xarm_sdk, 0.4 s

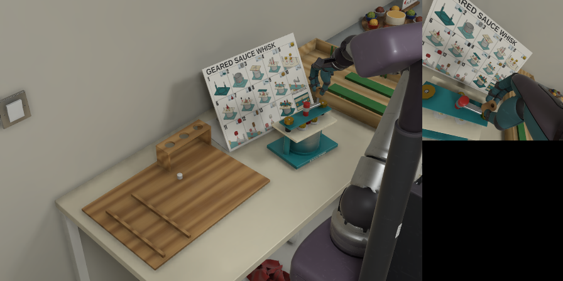R 512 -441 226, 1 0 -100, 95 -30 2, 13, tips 15 31 124, 24 59 125, 5 59 125, -10 43 55, -22 42 51. Base. Camera -365 906 1248, 57 -55 -62, -70 -71 -1
arm.set_servo_cartesian([512.1, -441.1, 225.6, 179.1, 0.0, 72.7])
arm.set_gripper_position(114)
arm.move_thumb(14.8, 31.1, 123.9)
arm.move_index(23.6, 58.8, 124.8)
arm.move_middle(5.5, 59.2, 124.7)
arm.move_ring(-9.9, 42.8, 55.5)
arm.move_little(-21.9, 42.0, 50.7)
base.move(0.0, 0.0, 0.0)

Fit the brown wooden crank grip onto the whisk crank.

arm.set_servo_cartesian([511.9, -441.1, 213.6, 179.1, 0.1, 72.7])
arm.set_gripper_position(0)
arm.move_thumb(14.8, 45.5, 119.6)
arm.move_index(22.7, 51.6, 122.6)
arm.move_middle(5.5, 51.5, 121.2)
arm.move_ring(-10.0, 43.0, 55.1)
arm.move_little(-21.6, 42.0, 50.7)
